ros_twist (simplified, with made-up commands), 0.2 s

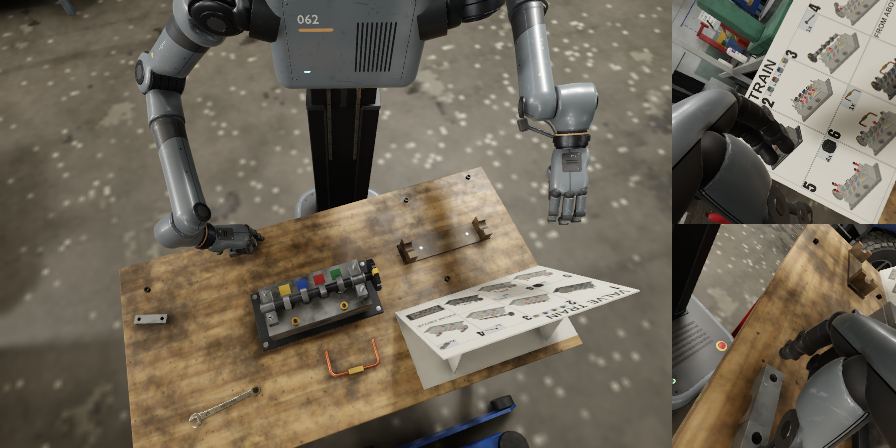R 315 -280 840, 1 1 -100, -23 97 1, 69, tips 17 -13 122, 29 101 125, 6 44 75, -13 40 67. L 318 457 1054, 25 24 -94, -96 21 -20, 46, tips 17 -16 123, 26 -78 124, 6 -78 125, -15 -78 121. Base. Camera 720 -25 1819, -43 0 -90, 1 100 0

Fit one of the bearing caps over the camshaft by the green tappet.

right_twist: {linear: {x: 0.002, y: 0.005, z: -0.070}, angular: {x: 0.00, y: 0.00, z: 0.00}}
right_gripper: {position: 0.069}
right_thumb: {thumb_x: 0.000, thumb_y: 0.000, thumb_z: 0.000}
right_index: {index_x: 0.000, index_y: 0.000, index_z: 0.000}
right_middle: {middle_x: 0.000, middle_y: 0.000, middle_z: 0.000}
right_ring: {ring_x: 0.000, ring_y: 0.000, ring_z: 0.000}
left_twist: {linear: {x: 0.000, y: 0.000, z: 0.000}, angular: {x: 0.00, y: 0.00, z: 0.00}}
left_gripper: {position: 0.047}
left_thumb: {thumb_x: 0.000, thumb_y: 0.000, thumb_z: 0.000}
left_index: {index_x: 0.000, index_y: 0.000, index_z: 0.000}
left_middle: {middle_x: 0.000, middle_y: 0.000, middle_z: 0.000}
left_ring: {ring_x: 0.000, ring_y: 0.000, ring_z: 0.000}
cmd_vel: {linear: {x: 0.000, y: 0.000}, angular: {z: 0.00}}
